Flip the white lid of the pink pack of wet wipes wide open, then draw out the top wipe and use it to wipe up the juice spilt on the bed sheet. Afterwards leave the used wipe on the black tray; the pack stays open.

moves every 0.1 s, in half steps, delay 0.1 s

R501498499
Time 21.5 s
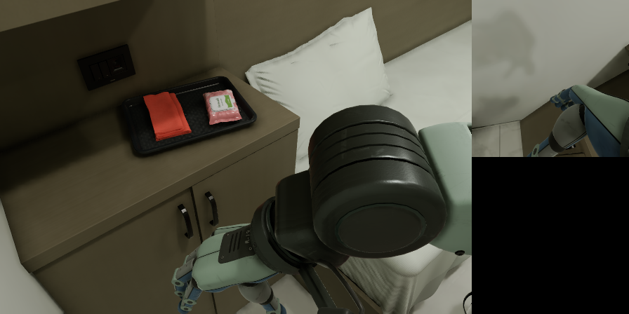C542 R488597294500600500402500518081t513490603i518589604m503590605r489590602l476588586e616567281

Rm500499500
Ri498500500m500484499r500491501l500498501
Ri496500500m500463488r500464495l502480506
Ri496500500m501453468r502446473l505455497
Ri497500500m502464463r502457456l506448473
Rm501484473r502480463l503468461
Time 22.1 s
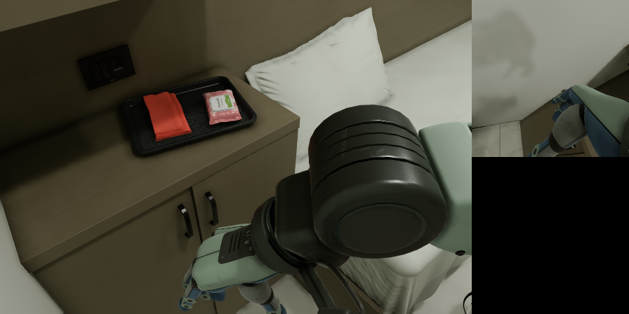C542 R488597294500600499402500518063t513490603i514589604m504541577r491536577l481543583e616567281

Rl501489471
Rm500499495l500500486
Rt500501500m500500496r500500495l501500495
R501502510500504500500t500508501i500492501
R501504524500508500500t500511498i500489497
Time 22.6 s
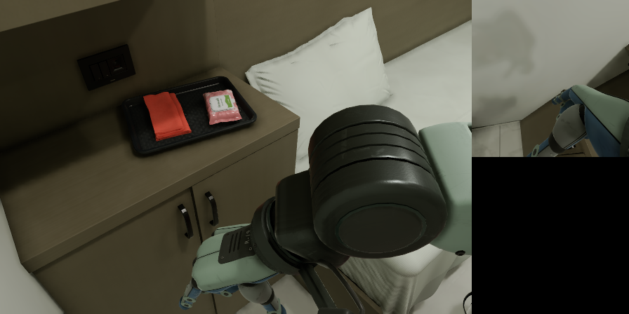C542 R488597294500600499402500519057t513492604i513587605m505537563r491533556l482532551e616567280

R501510544500516500500t500514492i500487491
R501514569501526501500t500513493i499490496l500500499
R501518586501532501500t501517499i501485499m501500498r500501498l500500498
R501520592501534501500t500499498i500499496m501500500r500501500l500501500
R502520596503536500500t500500498i500500499
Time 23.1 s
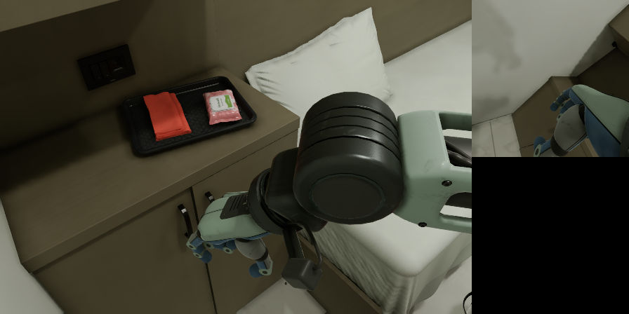C542 R488602313499600500409499541026t513512599i513566599m505537561r492534554l482533549e612566275

R504520598503538500500t500509495i501492498m500500499r500500499l500500499
R502520593501538501500t499497497i499503497m499500500r500500501l500499500
R501522595501538501500t500500501i500498499r500499500l501500500
R502522593501538499500t500493497i499507496m500500501r500500501l500500501
R502520593503538500500t500496497i500504498
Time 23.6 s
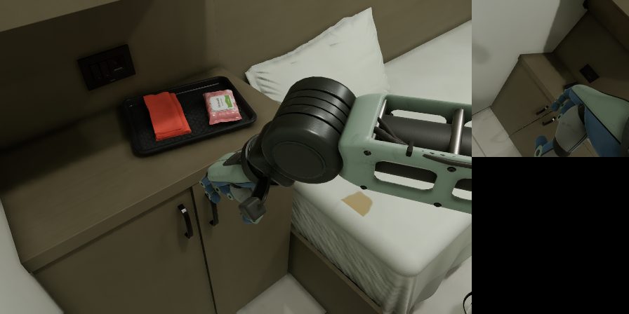C542 R488608339499600501429499570030t513510596i513568596m505537562r492534555l482533550e598561270

R501520592501538501500
R501520592501538501500t500498499i500502500
R501520592503538500500t500499500
R502520591503538500500
R502520593501538501500
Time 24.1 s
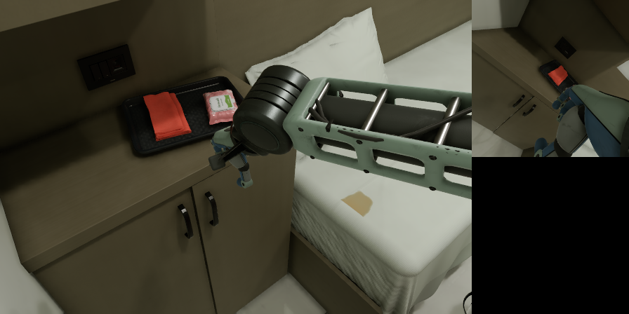C542 R488613365499600502458498591035t513507593i513572594m505537562r492534555l482533550e580556274

R501520595501538501500
R502520596503536500500
R502524599501536499500
R501524600501534501500
R501524603501528501500
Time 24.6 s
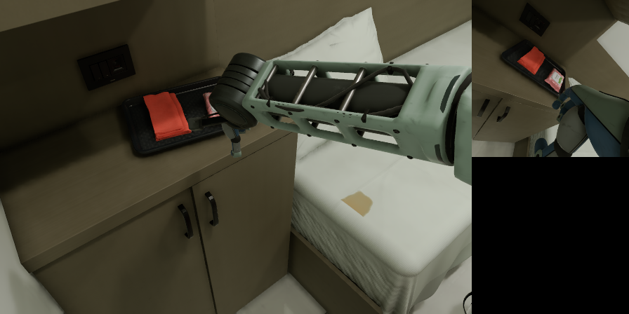C542 R488620392500600503492497600035t513507593i513572594m505537562r492534555l482533550e562554290

R502522605503522500500
R502524607501520499500
R502524605501514501500
R501524603501510501500
R504524603
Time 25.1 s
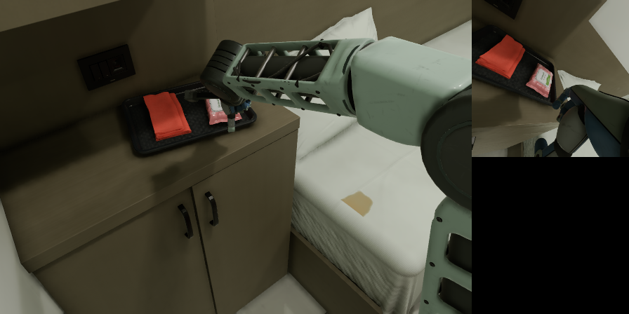C542 R488626421500600503508497600035t513507593i513572594m505537562r492534555l482533550e548556311

R502526605
R502522602
R504524603
R502524599
R501520589e481536578
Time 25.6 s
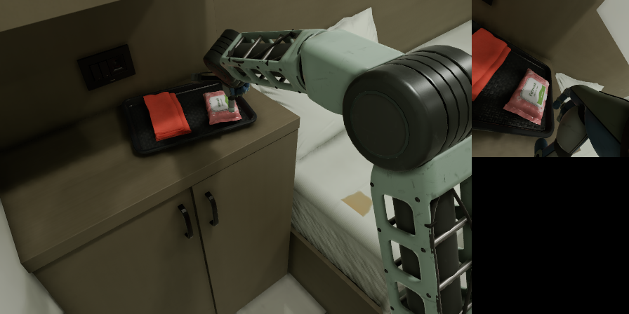C542 R488633447500600503509497600035t513507593i513572594m505537562r492534555l482533550e539562329

R502516574
R503510551
R500502525
hold
hold
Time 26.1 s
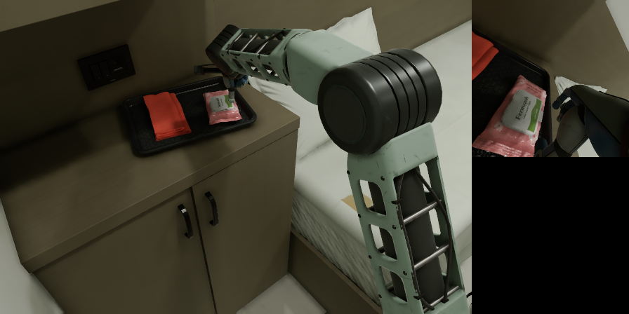C542 R488637462500600503509497600035t513507593i513572594m505537562r492534555l482533550e535570344

hold
hold
hold
hold
R501494496
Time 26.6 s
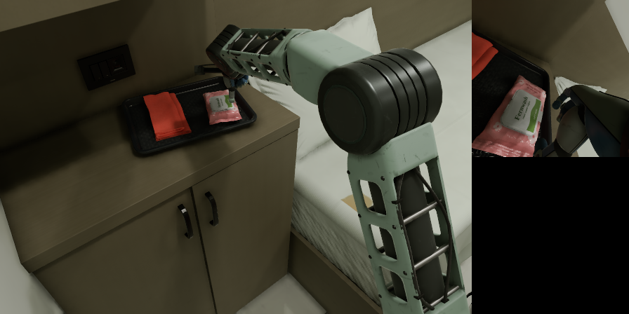C542 R488637462500600503509497600035t513507593i513572594m505537562r492534555l482533550e535570344

hold
R501494496
hold
hold
R500508503497502500500
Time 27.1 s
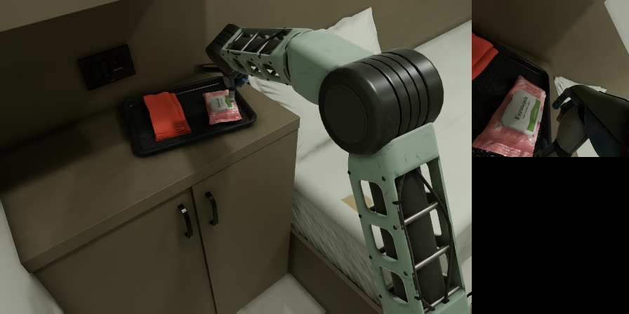C542 R488636462500600503509497600035t513507593i513572594m505537562r492534555l482533550e536569343

R500520508494502500500
R499528513493500501500
R499530510
R499528504497500500500
R500520500
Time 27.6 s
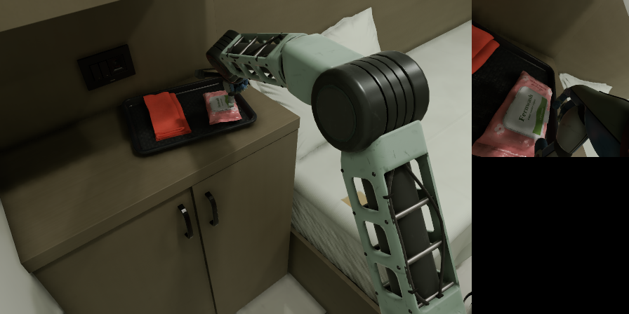C542 R487644464500600499509501600035t513507593i513572594m505537562r492534555l482533550e534573348

R501516499
R500512497
R500506497
R501504496499500501500
R503504497
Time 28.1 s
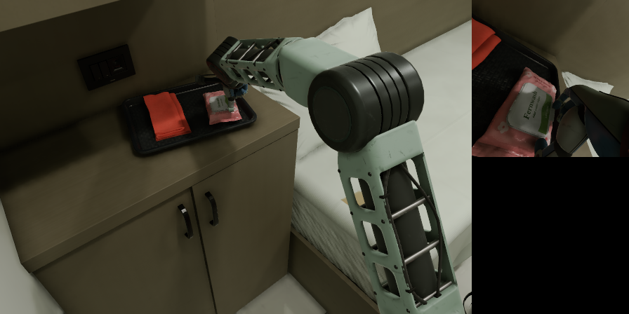C542 R487646464500600499509501600035t513507593i512572593m505537562r492534555l482533550e533573349

hold
Ri500500502
R500508497500500500500
R499510496501500499500t500505498i500495499
R500512494501500499500t500506497
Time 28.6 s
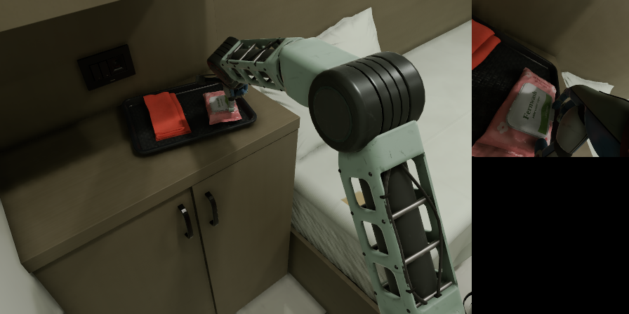C542 R487646465500600500509500600034t513507593i512572593m505537562r492534555l482533550e533573348

Ri501495498
R501510496t501504499i501500500
R500510497t500502500i500499500
R500512497t500504500i500495500m500500499r500500499l501500499
Rm500500497r500500497l501500498
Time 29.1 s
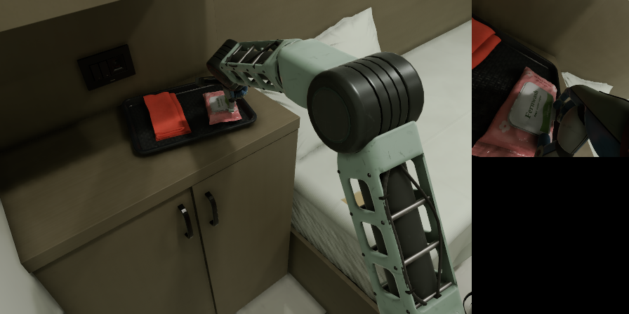C542 R487647464500600501509499600028t512513590i513570591m505537562r492534555l482533550e533573348

Rt501504500
R503512497m500500497l500500498
R503514497m500500497r500500498l500500498
hold
hold
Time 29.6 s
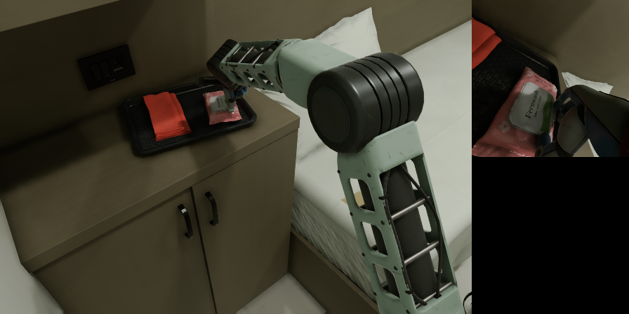C542 R487647464500600501509499600028t512513590i513569590m505537557r492534552l482533547e533573348

hold
Rr500501499l500501499
hold
hold
hold
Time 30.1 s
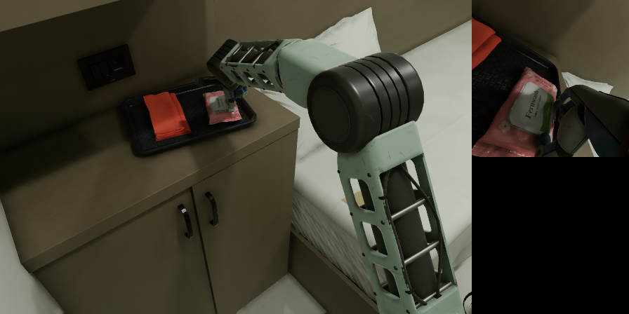C542 R487647464500600501509499600027t512513590i513569590m505537557r492535551l482534546e533573348

R501514496503500500500
R501516496507500499500
R501516496508500497500
R501516496508500497500
R501516499508500500500
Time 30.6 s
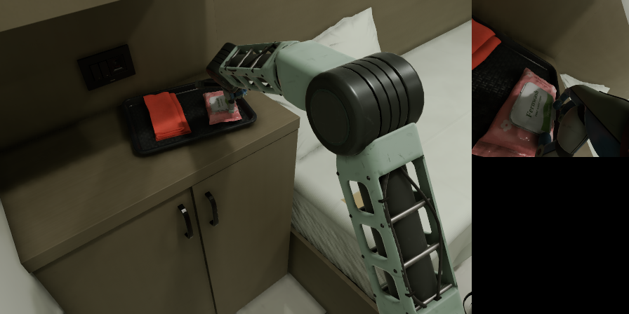C542 R487647464501600506509494599027t512514590i513570591m505537557r492535551l482534546e531572346

R501516499510500499500
R503516497514500497500
R501514496517500497500
R501516496520500497500
R501516499521500499500
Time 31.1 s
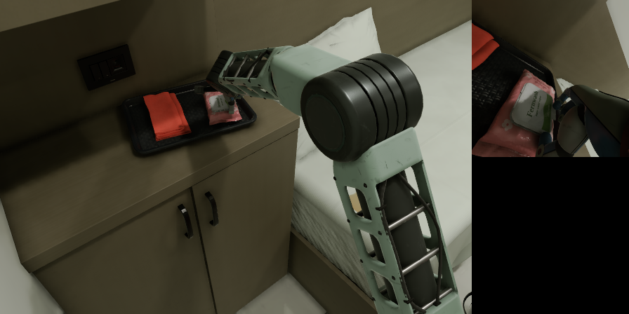C542 R487646464502599517509483598026t512515589i512570592m505537557r492535551l482534546e529570341

R501516499523500497500
R501516499518500499500
Rt502502501i501491498m500500499r500501499l500500499
hold
R503518500504500499500t502503500i501489497m500500498r500501498l500501498
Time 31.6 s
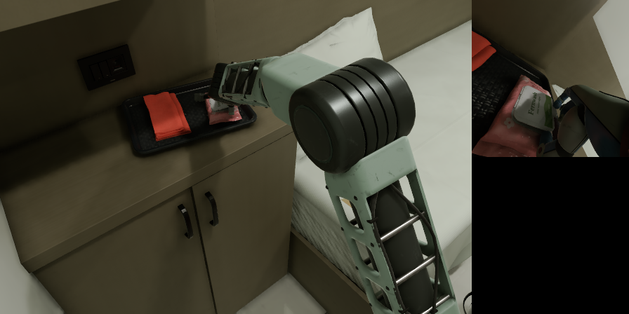C542 R487646464502596526509474596026t511516589i512573592m505537556r492535550l482534545e525570337

hold
hold
Rm500501498r500500498
hold
R503512503
